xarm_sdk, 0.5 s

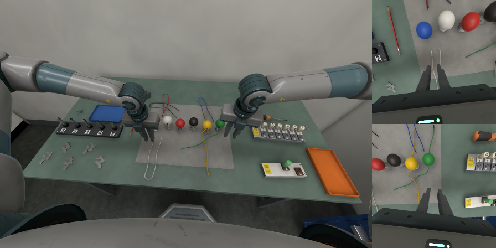R 464 -162 140, 10 -2 -99, -18 -98 0, 24. L 451 196 87, 1 0 -100, -3 -100 0, 20. Base. Camera 129 5 646, 60 4 -80, 7 -100 0
right.set_servo_cartesian([464.4, -162.4, 139.5, -179.9, -5.7, -10.3])
right.set_gripper_position(158)
left.set_servo_cartesian([451.0, 196.2, 87.1, 179.9, -0.8, -1.7])
left.set_gripper_position(132)
base.move(0.0, 0.0, 0.0)

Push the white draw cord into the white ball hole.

right.set_servo_cartesian([464.6, -162.6, 139.4, -179.8, -5.7, -10.3])
left.set_servo_cartesian([421.5, 207.5, 56.3, 179.9, -0.1, -1.7])
base.move(-0.2, 0.2, 0.0)
